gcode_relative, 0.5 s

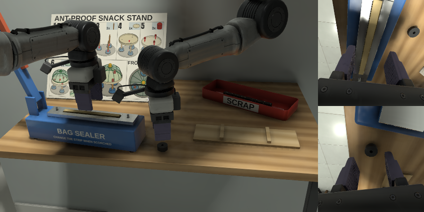R 11 55 64, 0 0 -100, 90 -43 0, 48. L 172 175 116, 0 0 -100, 70 -71 0, 54. Base. Camera -597 407 488, 77 -44 -45, -52 -85 -5

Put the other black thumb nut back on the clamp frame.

T2 G91 G1 X67.0 Y-41.9 Z-4.7 A0.0 B0.0 C17.8 S48.4
